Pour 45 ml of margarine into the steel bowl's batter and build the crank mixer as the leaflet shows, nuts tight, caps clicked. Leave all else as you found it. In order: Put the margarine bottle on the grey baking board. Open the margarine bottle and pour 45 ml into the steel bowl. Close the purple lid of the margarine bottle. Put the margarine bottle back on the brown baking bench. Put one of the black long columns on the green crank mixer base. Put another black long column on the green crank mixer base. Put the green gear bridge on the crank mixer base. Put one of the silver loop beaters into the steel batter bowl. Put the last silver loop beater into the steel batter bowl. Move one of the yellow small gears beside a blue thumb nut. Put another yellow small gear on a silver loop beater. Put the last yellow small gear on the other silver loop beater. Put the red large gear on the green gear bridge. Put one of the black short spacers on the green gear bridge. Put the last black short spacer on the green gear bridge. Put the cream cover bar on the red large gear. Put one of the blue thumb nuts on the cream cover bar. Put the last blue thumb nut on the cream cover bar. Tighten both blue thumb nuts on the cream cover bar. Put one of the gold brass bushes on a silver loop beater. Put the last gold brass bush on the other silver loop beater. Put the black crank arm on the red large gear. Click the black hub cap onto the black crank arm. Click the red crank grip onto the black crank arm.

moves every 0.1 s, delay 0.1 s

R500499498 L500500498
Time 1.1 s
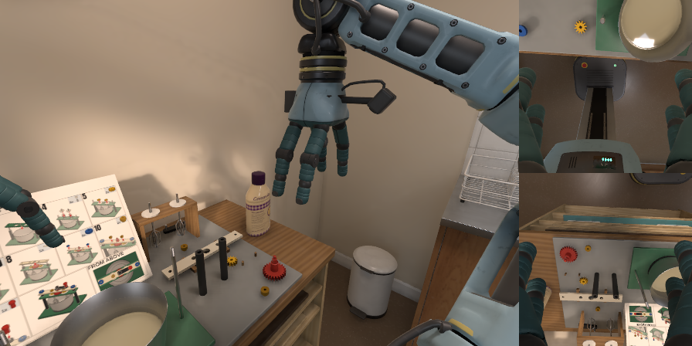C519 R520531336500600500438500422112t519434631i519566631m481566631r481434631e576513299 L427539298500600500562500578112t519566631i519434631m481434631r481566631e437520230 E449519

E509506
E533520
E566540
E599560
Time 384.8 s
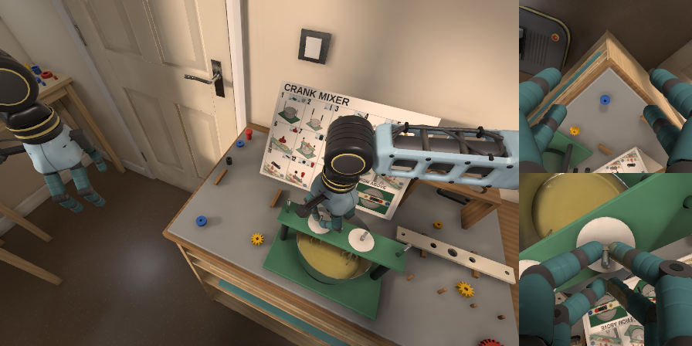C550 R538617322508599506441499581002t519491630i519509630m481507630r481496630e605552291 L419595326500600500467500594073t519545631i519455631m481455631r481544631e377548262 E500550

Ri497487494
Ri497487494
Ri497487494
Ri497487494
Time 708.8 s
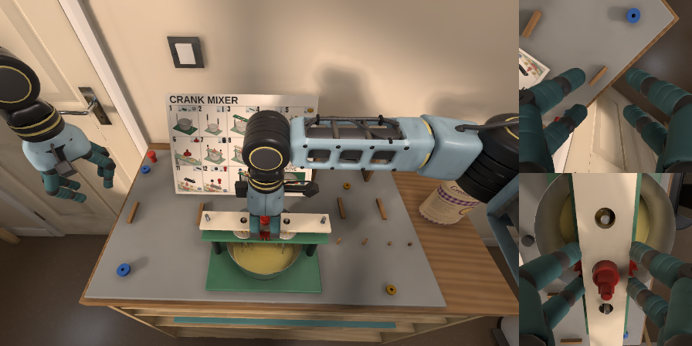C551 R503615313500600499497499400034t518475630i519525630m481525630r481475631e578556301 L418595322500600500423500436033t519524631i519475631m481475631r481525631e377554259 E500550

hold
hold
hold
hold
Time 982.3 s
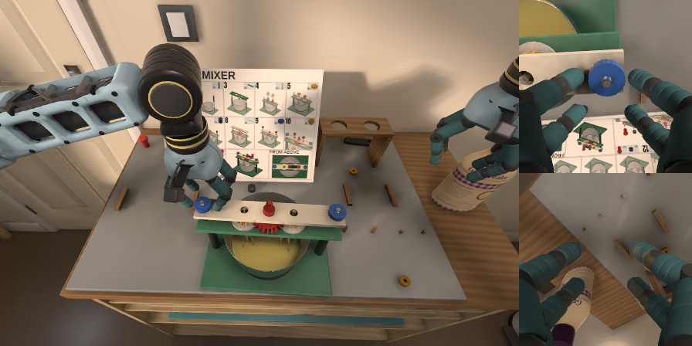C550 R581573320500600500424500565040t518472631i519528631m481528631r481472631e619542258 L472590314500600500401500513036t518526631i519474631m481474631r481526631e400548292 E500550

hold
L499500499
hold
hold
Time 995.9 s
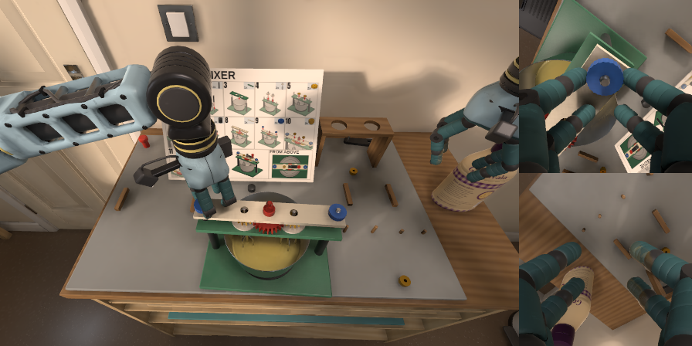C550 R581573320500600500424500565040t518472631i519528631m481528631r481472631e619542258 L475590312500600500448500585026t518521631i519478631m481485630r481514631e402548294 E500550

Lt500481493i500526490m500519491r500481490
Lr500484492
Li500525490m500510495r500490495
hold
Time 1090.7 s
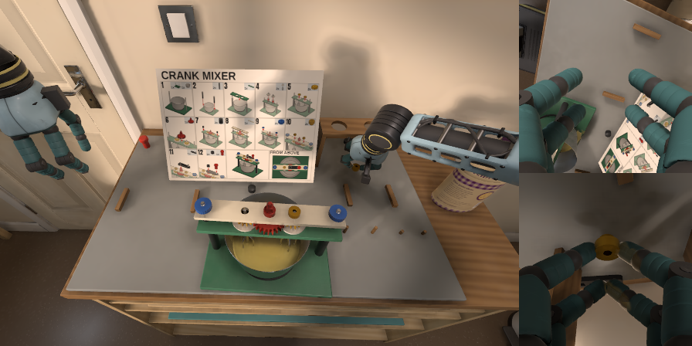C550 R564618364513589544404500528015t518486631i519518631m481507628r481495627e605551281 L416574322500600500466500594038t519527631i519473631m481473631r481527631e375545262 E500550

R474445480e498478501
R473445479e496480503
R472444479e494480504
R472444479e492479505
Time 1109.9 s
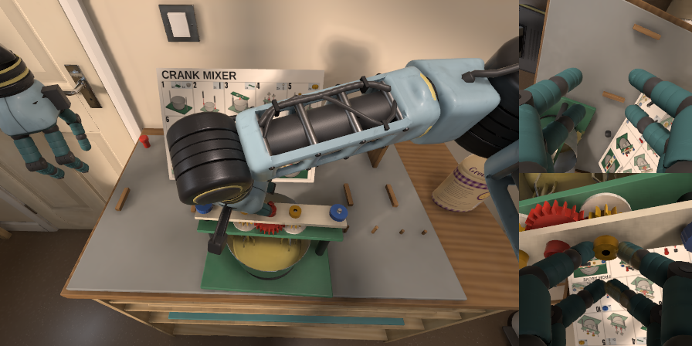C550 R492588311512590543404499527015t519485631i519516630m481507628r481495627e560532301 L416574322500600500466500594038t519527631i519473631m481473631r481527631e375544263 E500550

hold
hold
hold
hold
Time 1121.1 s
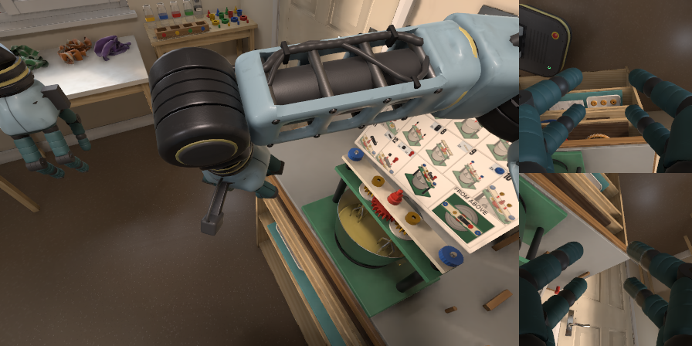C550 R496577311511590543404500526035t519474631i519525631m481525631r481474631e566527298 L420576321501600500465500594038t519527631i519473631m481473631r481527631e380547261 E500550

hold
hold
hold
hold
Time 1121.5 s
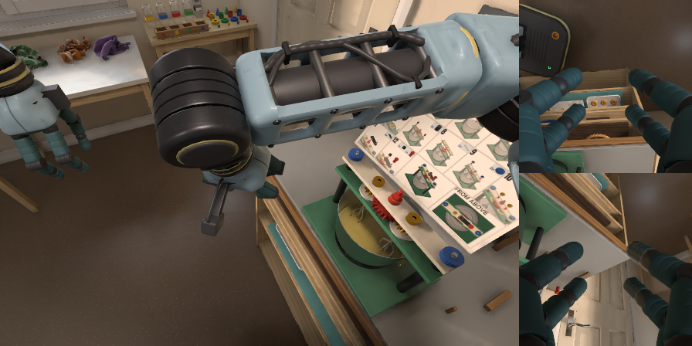C550 R495578312511590543404499527035t519474631i519525631m481525631r481474631e565527299 L420576322500600500466500594038t519527631i519473631m481473631r481527631e379547263 E500550

hold
hold
hold
hold
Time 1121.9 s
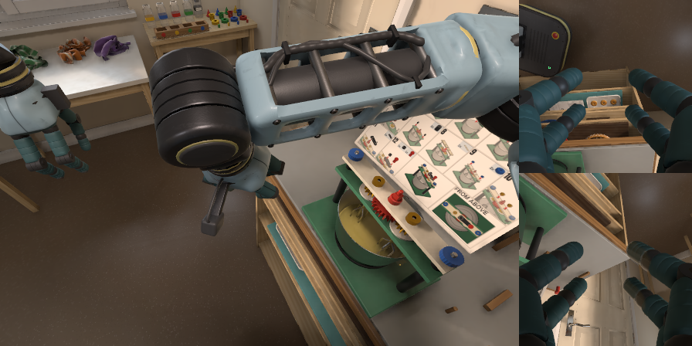C550 R495578312511590543404499527035t519474631i519525631m481525631r481474631e565527299 L420576322500600500466500594038t519527631i519473631m481473631r481527631e379547263 E500550

hold
hold
hold
hold
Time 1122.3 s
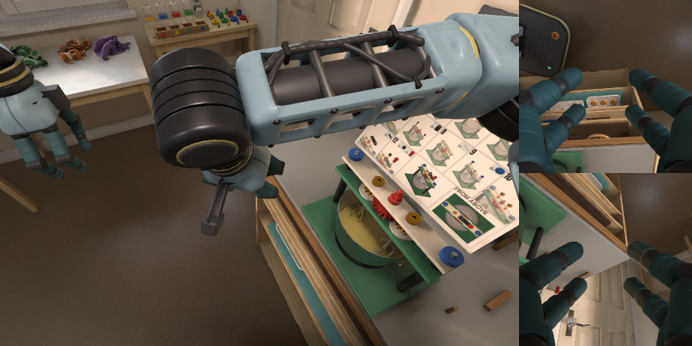C550 R495578312511590543404499527035t519474631i519525631m481525631r481474631e565527299 L420576322500600500466500594038t519527631i519473631m481473631r481527631e379547263 E500550

hold
hold
hold
hold
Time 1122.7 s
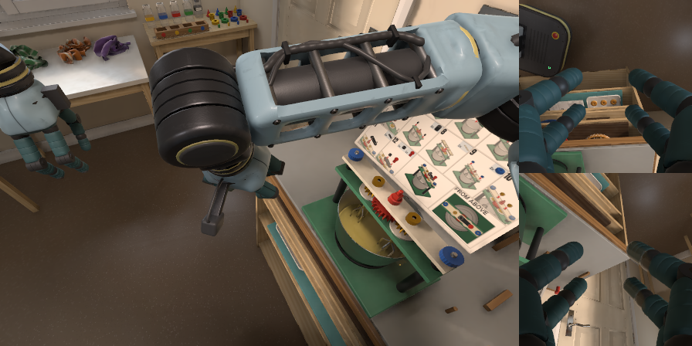C550 R495578312511590543404499527035t519474631i519525631m481525631r481474631e565527299 L420576322500600500466500594038t519527631i519473631m481473631r481527631e379547263 E500550

hold
hold
hold
hold
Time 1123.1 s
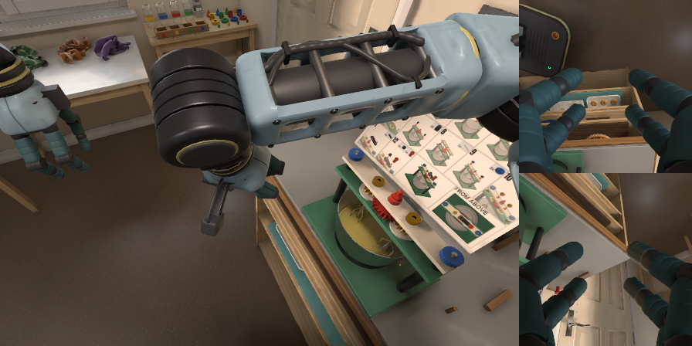C550 R495578312511590543404499527035t519474631i519525631m481525631r481474631e565527299 L420576322500600500466500594038t519527631i519473631m481473631r481527631e379547263 E500550

hold
hold
hold
hold
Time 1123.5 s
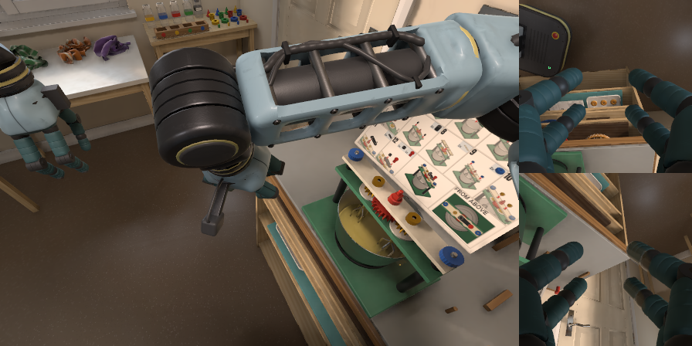C550 R495578312511590543404499527035t519474631i519525631m481525631r481474631e565527299 L420576322500600500466500594038t519527631i519473631m481473631r481527631e379547263 E500550

hold
hold
hold
hold
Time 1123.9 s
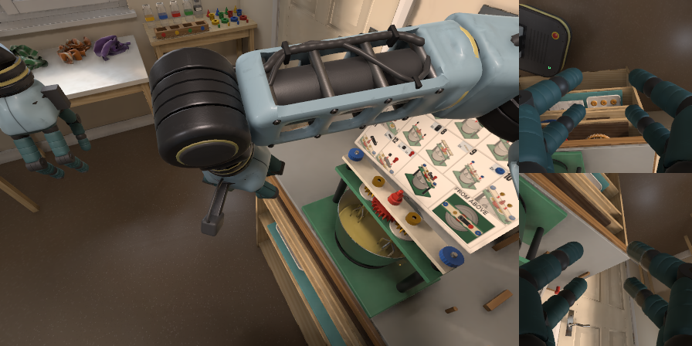C550 R495578312511590543404499527035t519474631i519525631m481525631r481474631e565527299 L420576322500600500466500594038t519527631i519473631m481473631r481527631e379547263 E500550

hold
hold
hold
hold
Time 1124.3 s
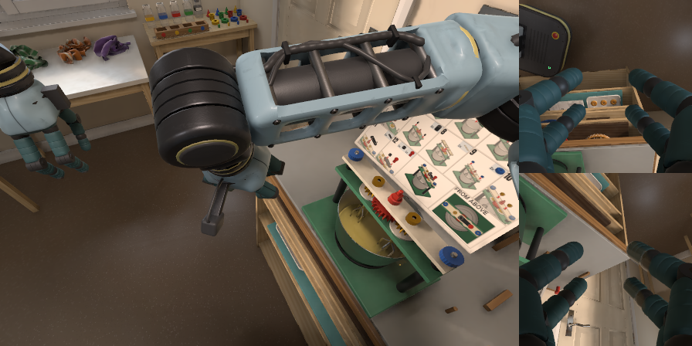C550 R495578312511590543404499527035t519474631i519525631m481525631r481474631e565527299 L420576322500600500466500594038t519527631i519473631m481473631r481527631e379547263 E500550

hold
hold
hold
hold
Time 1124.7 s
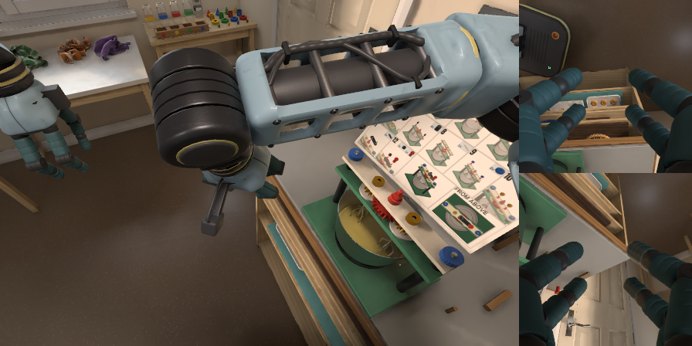C550 R495578312511590543404499527035t519474631i519525631m481525631r481474631e565527299 L420576322500600500466500594038t519527631i519473631m481473631r481527631e379547263 E500550

hold
hold
hold
hold
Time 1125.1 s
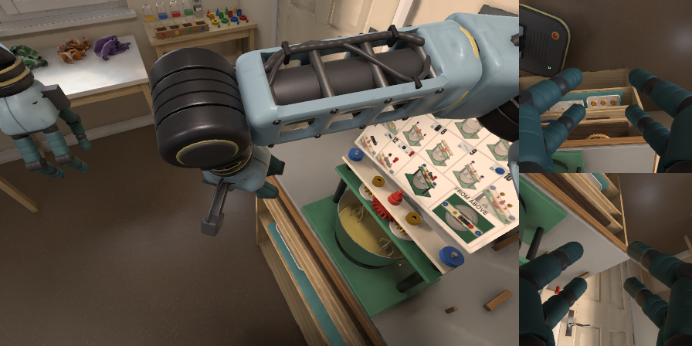C550 R495578312511590543404499527035t519474631i519525631m481525631r481474631e565527299 L420576322500600500466500594038t519527631i519473631m481473631r481527631e379547263 E500550

hold
hold
hold
hold
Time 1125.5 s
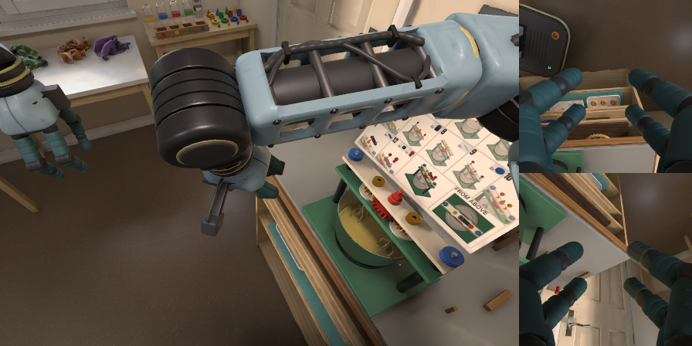C550 R495578312511590543404499527035t519474631i519525631m481525631r481474631e565527299 L420576322500600500466500594038t519527631i519473631m481473631r481527631e379547263 E500550

hold
hold
hold
hold
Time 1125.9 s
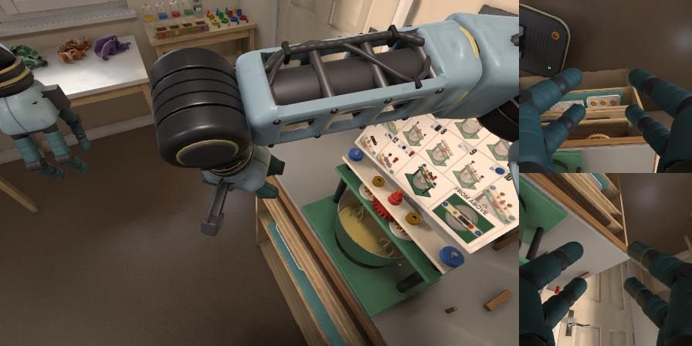C550 R495578312511590543404499527035t519474631i519525631m481525631r481474631e565527299 L420576322500600500466500594038t519527631i519473631m481473631r481527631e379547263 E500550

hold
hold
hold
hold
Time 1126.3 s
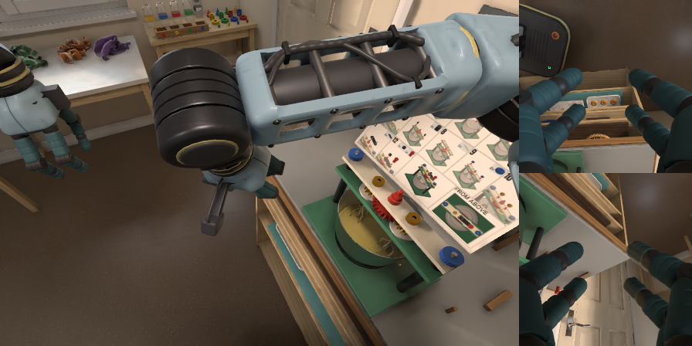C550 R495578312511590543404499527035t519474631i519525631m481525631r481474631e565527299 L420576322500600500466500594038t519527631i519473631m481473631r481527631e379547263 E500550

hold
hold
hold
hold
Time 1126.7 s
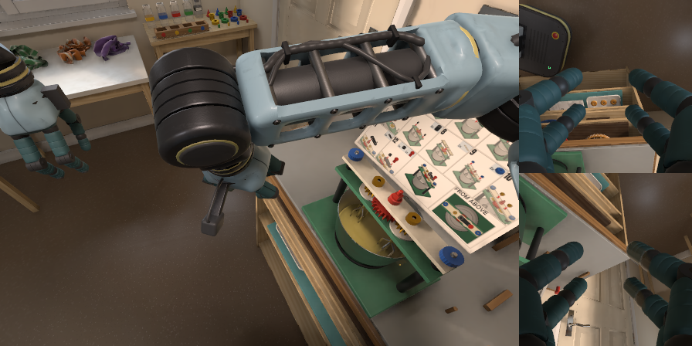C550 R495578312511590543404499527035t519474631i519525631m481525631r481474631e565527299 L420576322500600500466500594038t519527631i519473631m481473631r481527631e379547263 E500550

hold
hold
hold
hold
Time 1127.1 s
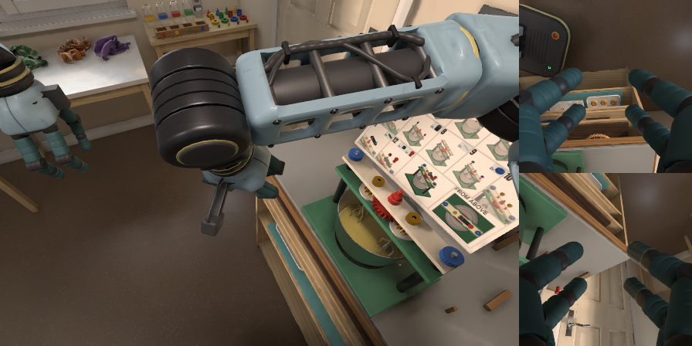C550 R495578312511590543404499527035t519474631i519525631m481525631r481474631e565527299 L420576322500600500466500594038t519527631i519473631m481473631r481527631e379547263 E500550

hold
hold
hold
hold
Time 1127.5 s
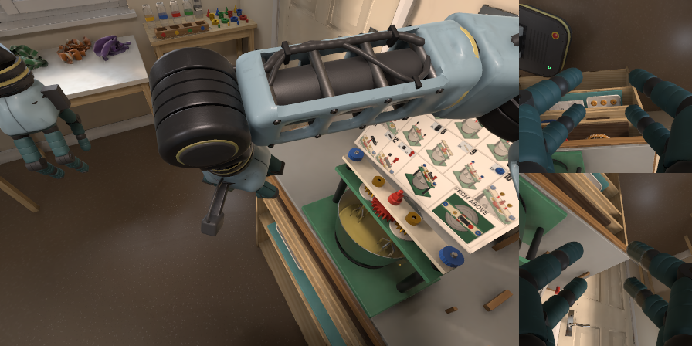C550 R495578312511590543404499527035t519474631i519525631m481525631r481474631e565527299 L420576322500600500466500594038t519527631i519473631m481473631r481527631e379547263 E500550

hold
hold
hold
hold
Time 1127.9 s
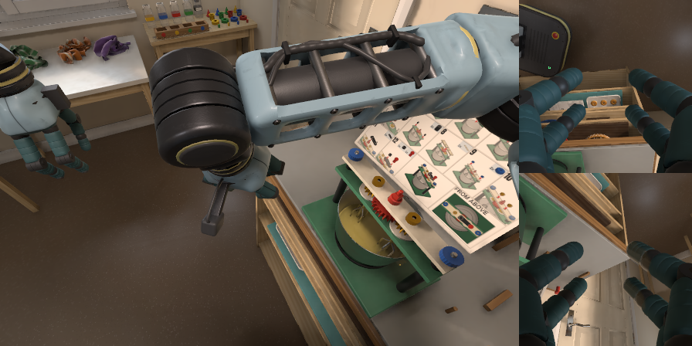C550 R495578312511590543404499527035t519474631i519525631m481525631r481474631e565527299 L420576322500600500466500594038t519527631i519473631m481473631r481527631e379547263 E500550

hold
hold
hold
hold
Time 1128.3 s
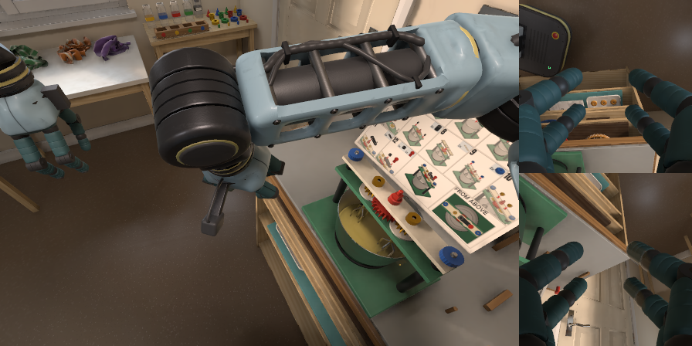C550 R495578312511590543404499527035t519474631i519525631m481525631r481474631e565527299 L420576322500600500466500594038t519527631i519473631m481473631r481527631e379547263 E500550

hold
hold
hold
hold
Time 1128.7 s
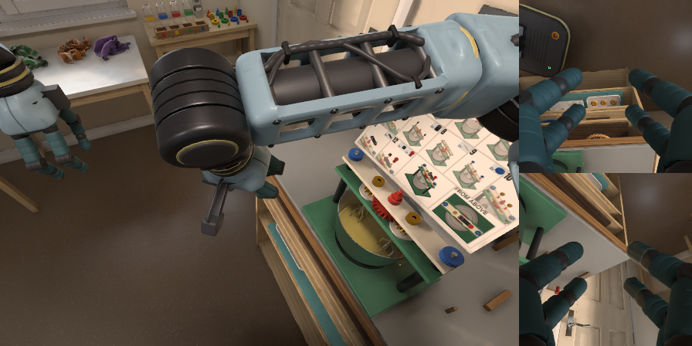C550 R495578312511590543404499527035t519474631i519525631m481525631r481474631e565527299 L420576322500600500466500594038t519527631i519473631m481473631r481527631e379547263 E500550

hold
hold
hold
hold
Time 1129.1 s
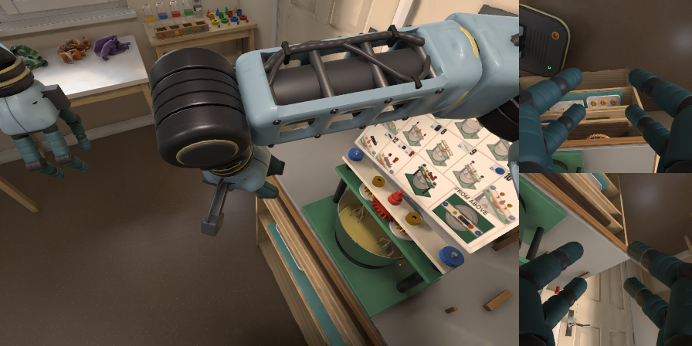C550 R495578312511590543404499527035t519474631i519525631m481525631r481474631e565527299 L420576322500600500466500594038t519527631i519473631m481473631r481527631e379547263 E500550

hold
hold
hold
hold
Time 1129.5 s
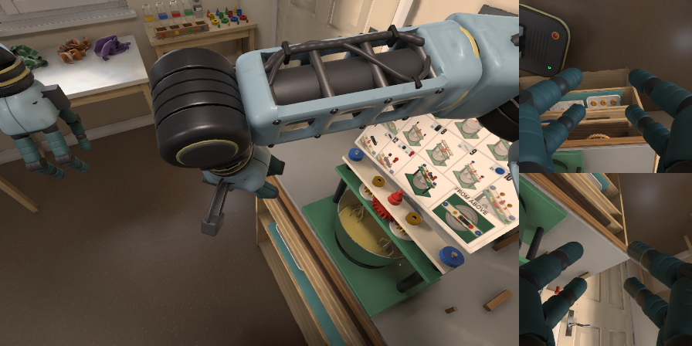C550 R495578312511590543404499527035t519474631i519525631m481525631r481474631e565527299 L420576322500600500466500594038t519527631i519473631m481473631r481527631e379547263 E500550

hold
R516499497499504501500t500491500i500510500m500511500r500490500
R532500496499509501500t500486500i500515500m500515500r500485500e526494494
R548500494498514501500i500513500r500487500e539490489
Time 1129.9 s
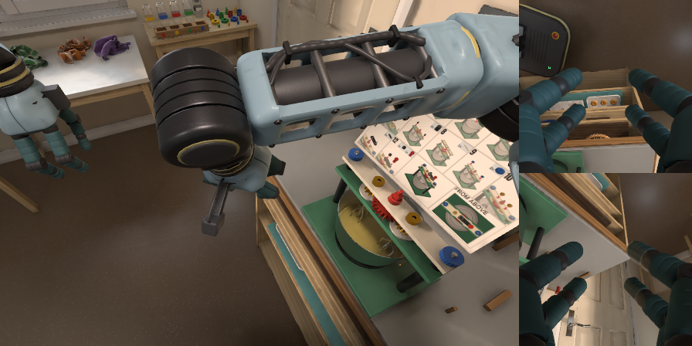C550 R500578312513590542405499531050t519467631i519532631m481532631r481468631e569527299 L419576322501600500466500594038t519527631i519473631m481473631r481527631e379547263 E500550

R558499493497517501500m500508500e547492485
R562499492497518502500e552500483
R564500493497519502500e554506480
R564500493496519501500e553509477
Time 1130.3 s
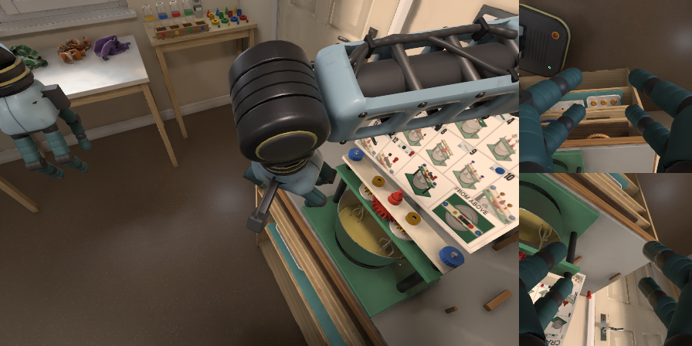C550 R518578310517591537412498548063t519460631i519539631m481539631r481460631e587526293 L420576322501600500466500594038t519527631i519473631m481473631r481527631e379547263 E500550

R564500493496519501500e552511472
R564499492496520501500
R564500492497521502500
R563500493497522502500
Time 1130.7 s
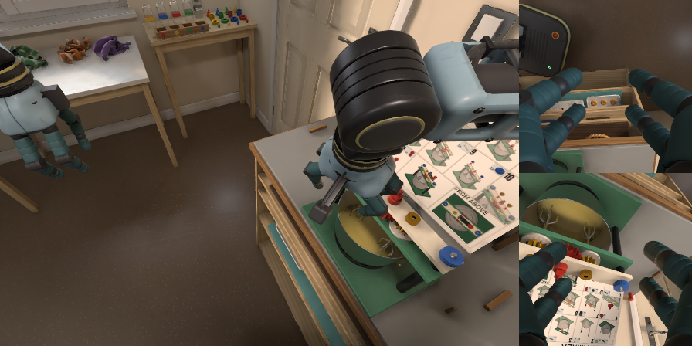C550 R544577306523594527427498569063t519460631i519540631m481540631r481460631e607530280 L420576320501600500465500594038t519527631i519473631m481473631r481527631e380547260 E500550

R560500493497522502500
R556500494497522502500
R552500494497523502500
R549500494498523503500
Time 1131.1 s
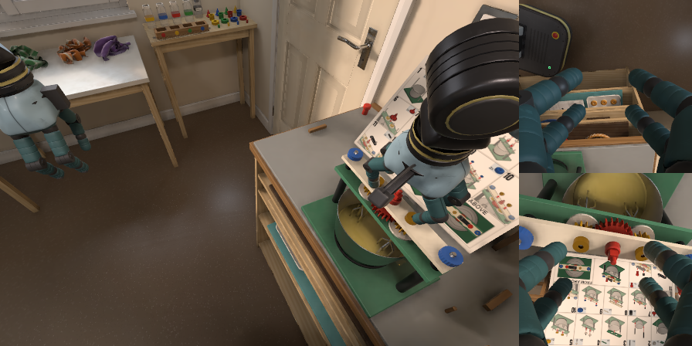C550 R564577304525595517449498586063t519460631i519540631m481540631r481460631e620537266 L420576320501600500465500594038t519527631i519473631m481473631r481527631e380547261 E500550

R547499494498523503500
R547499495499522503500
R547499495499522503500
R548500495499522503500
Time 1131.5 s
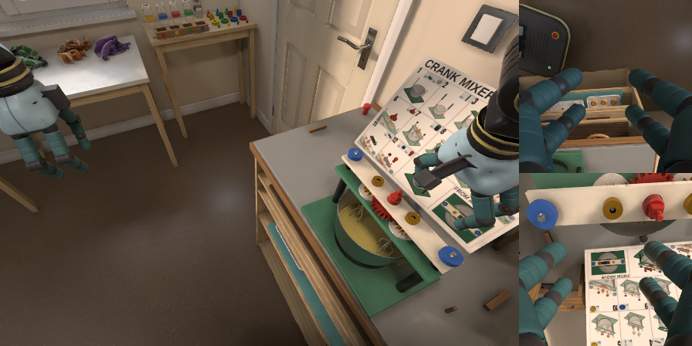C550 R581577303524597508474498596063t519460631i519540631m481540631r481460631e626544253 L420576320500600500465500594038t519527631i519473631m481473631r481527631e380547261 E500550

R546500495499522503500
R540500495499519503500
R532499496500516502500
R527500497500513502500
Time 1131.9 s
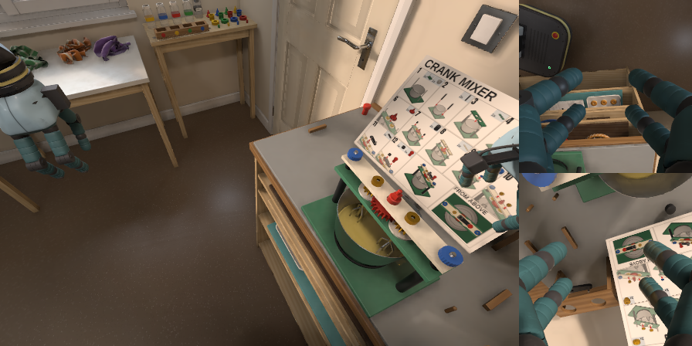C550 R596578301521598502498499600063t519460631i519540631m481540631r481460631e629548243 L420576320500600500465500594038t519527631i519473631m481473631r481527631e380547261 E500550

R527500496500513502500
R534499495500516502500e501504483
R541499495501519503500
R545499494501521503500
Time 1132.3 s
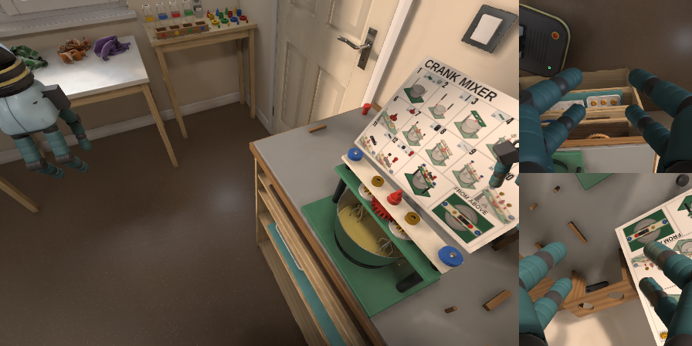C550 R605577300518598498514499599063t519460631i519540631m481540631r481460631e629550237 L420576320500600500465500594038t519527631i519473631m481473631r481527631e380546261 E500550

R547501494501522503500
R549502494501522503500
R551504494501522503500
R555507493502521503500
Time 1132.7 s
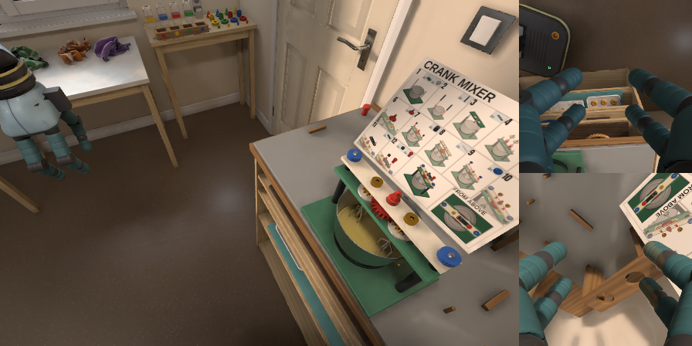C550 R624579299511599495543500590063t519460631i519540631m481540631r481460631e629553231 L420576321500600500465500594038t519527631i519473631m481473631r481527631e379547261 E500550

R557511493502521503500
R560515492503520502500
R560518492503519501500
R560519492503518501500
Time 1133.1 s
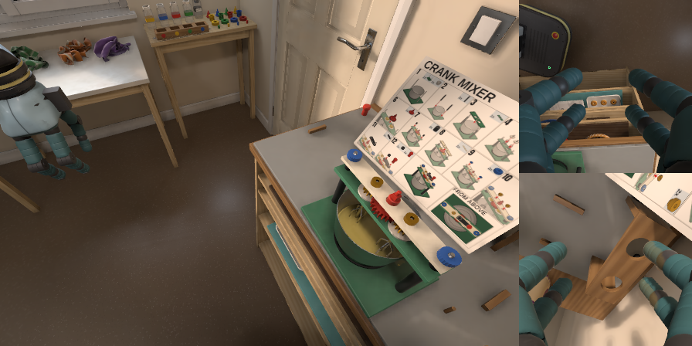C550 R645584297505600495564500577063t519460631i519540631m481540631r481460631e629553228 L420576320500600500465500594038t519527631i519473631m481473631r481527631e380547261 E500550

R560520493503518501500
R560520493503518501500
R560520493502517501500
R559520493502517500500
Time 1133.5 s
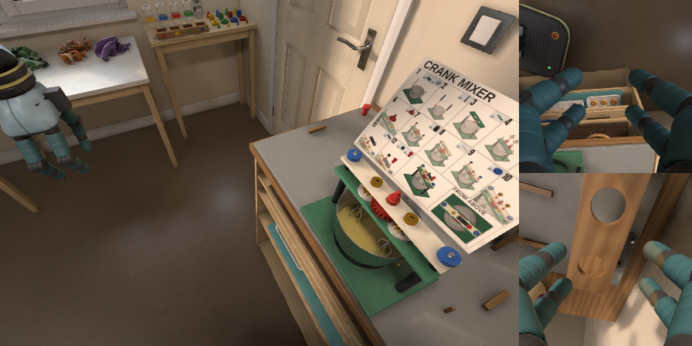C550 R667591295501600497580501561063t519460631i519540631m481540631r481460631e629552231 L420576321500600500465500594038t519527631i519473631m481473631r481527631e379547261 E500550

R555519493502516500500
R546516494502514500500
R534511496502510499500
R519506498
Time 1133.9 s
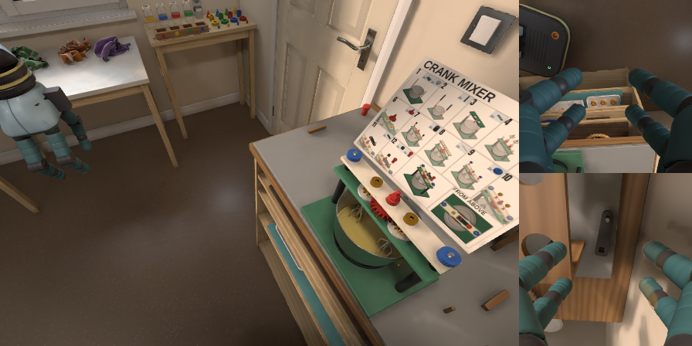C550 R684598293498600499589502546063t519460631i519539631m481538631r481460631e629551241 L420576321500600500465500594038t519527631i519473631m481473631r481527631e379547261 E500550

R509502499501502498500
Ri500504500m500505500
Rm500506500
Ri500505499m500507499
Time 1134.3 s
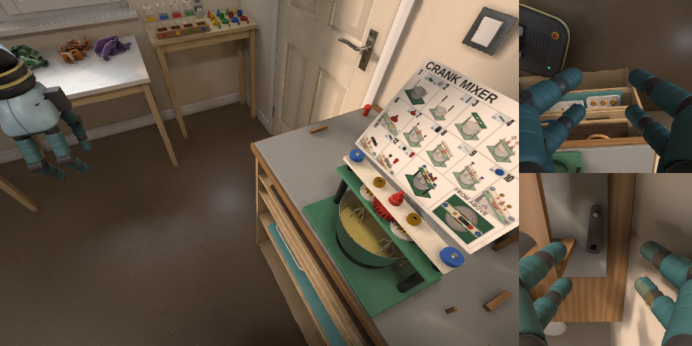C550 R685598293501600500590499544060t519460631i519537632m481536632r481460631e629551242 L420577322501600500466500594038t519527631i519473631m481473631r481527631e380547263 E500550

Ri500506499m500508499
Ri500507499m500509498
Rm500510498
Ri500508499m500510498
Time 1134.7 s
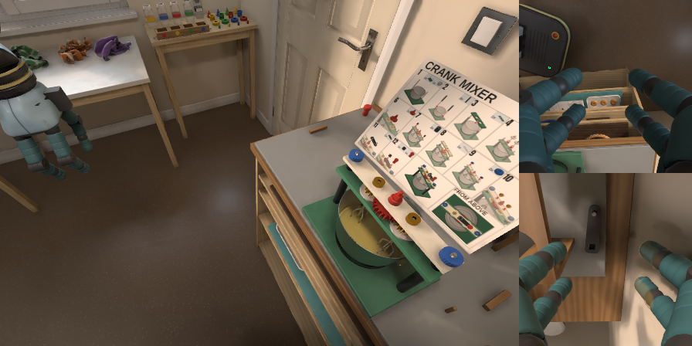C550 R686598293502600500589498545061t519460631i519537632m481536632r481460631e630551241 L421577321501600500465500594038t519527631i519473631m481473631r481527631e381547261 E500550

Rm500511498
Ri500508499m500512498
Ri500508498m500512498
Rm500513498
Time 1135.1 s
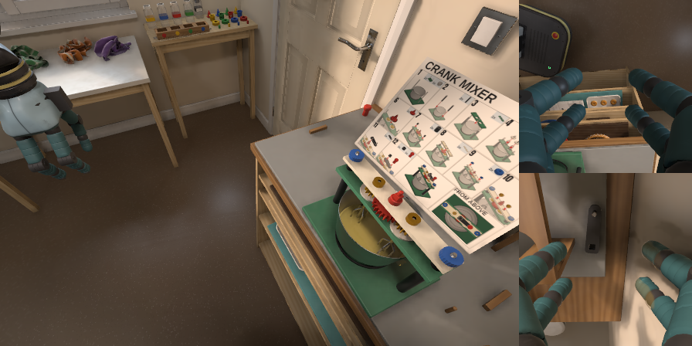C550 R686598293502600500589498545063t519460631i519539632m481537631r481460631e631551241 L421577321501600500465500594038t519527631i519473631m481473631r481527631e381547261 E500550

hold
Ri500508498m500513497
hold
Ri500509499
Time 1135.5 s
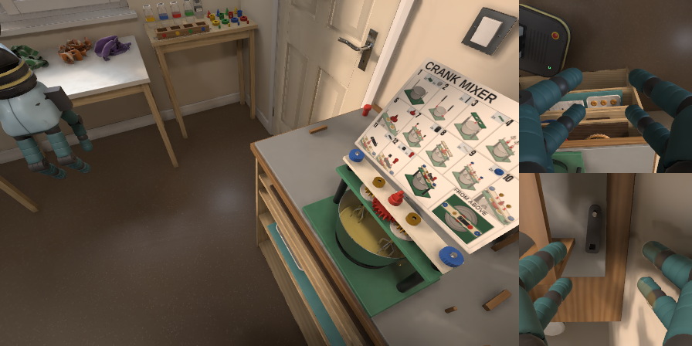C550 R686598293502600500589498545063t519460631i519539631m481539631r481460631e631551241 L421577321501600500465500594038t519527631i519473631m481473631r481527631e381547261 E500550

Rm500513497
hold
Rm500514497
hold
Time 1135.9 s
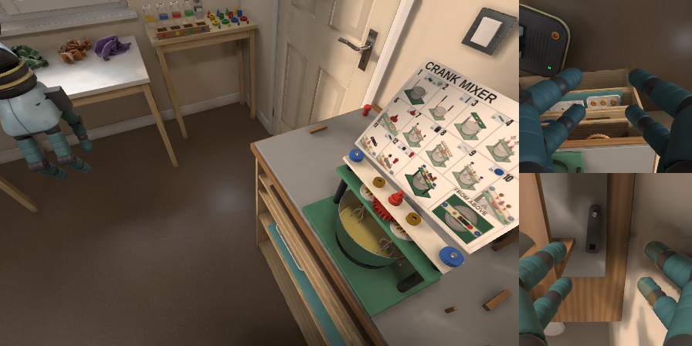C550 R685598293502600500590498544065t519460631i519541631m481538631r481460631e629551242 L420577323501600500466500594038t519527631i519473631m481473631r481527631e380547263 E500550

Ri500507498
Rm500515497
hold
hold
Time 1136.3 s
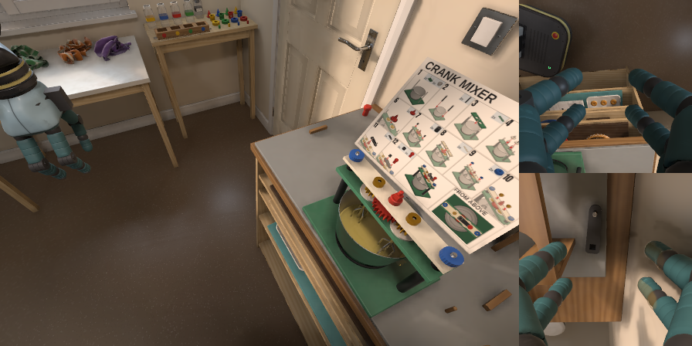C550 R685598293502600500590498544064t519460631i519540631m481540631r481460631e629551242 L420577323501600500466500594038t519527631i519473631m481473631r481527631e380547263 E500550

Ri500507499
hold
hold
hold
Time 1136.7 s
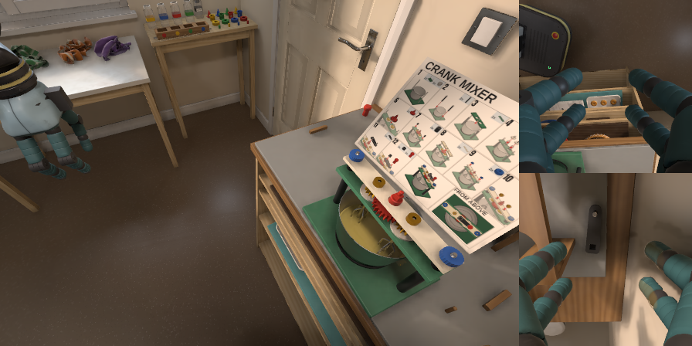C550 R685598293502600500590498544065t519460631i519541631m481540631r481460631e629551242 L420577323501600500466500594038t519527631i519473631m481473631r481527631e380547263 E500550

Ri500506498m500514496
Ri500505498
hold
Ri500506499
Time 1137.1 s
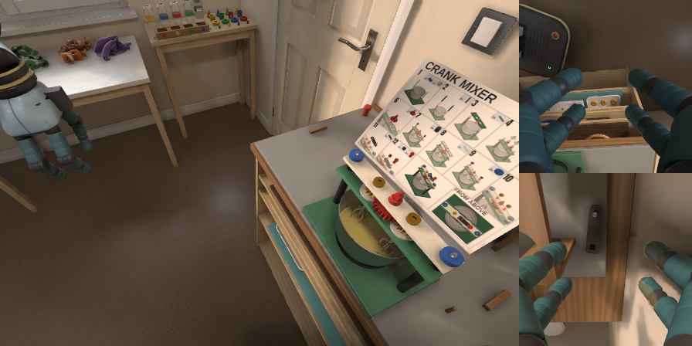C550 R685599293502600500590498544064t519460631i519540631m481539631r481460631e629551242 L420577323501600500466500594038t519527631i519473631m481473631r481527631e380547263 E500550

hold
hold
Rm500515497
Rm500516497
